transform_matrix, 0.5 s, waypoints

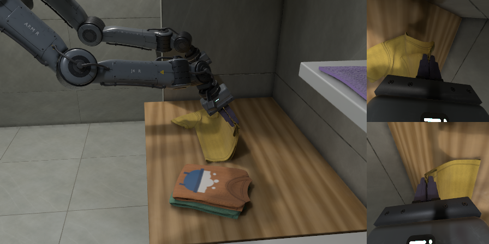R 732 -163 950, 59 0 -81, -81 0 -59, 7. L 731 226 948, 59 0 -81, 81 0 59, 6. Base. Camera 449 -1208 1484, 10 89 -45, 99 -11 0
right matrix: 0.004 -0.806 0.591 0.732 -1.000 -0.002 0.003 -0.163 -0.001 -0.591 -0.806 0.950; gripper: 0.007
left matrix: -0.001 0.808 0.589 0.731 1.000 0.000 0.002 0.226 0.002 0.589 -0.808 0.948; gripper: 0.006
base: 0.000 0.000 0.000

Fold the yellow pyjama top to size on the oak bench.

right matrix: 0.003 -0.792 0.611 0.708 -1.000 0.000 0.006 -0.163 -0.005 -0.611 -0.792 0.937; gripper: 0.008
left matrix: -0.001 0.792 0.610 0.708 1.000 0.003 -0.002 0.226 -0.003 0.610 -0.792 0.937; gripper: 0.005
